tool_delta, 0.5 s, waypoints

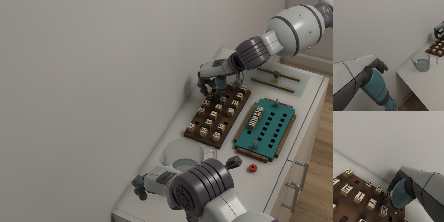R 44 1196 1106, -7 100 3, -88 -7 48, 4, tips 21 41 154, 23 76 155, 9 54 93. L -77 935 527, -1 100 -1, 76 0 -65, 119, tips 22 14 152, 30 -130 154, 6 -130 154. Camera 1242, -7 75 65, 100 9 0

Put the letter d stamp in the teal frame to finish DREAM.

R517470448500500501496t501509497i501491497m500500494 L500500500
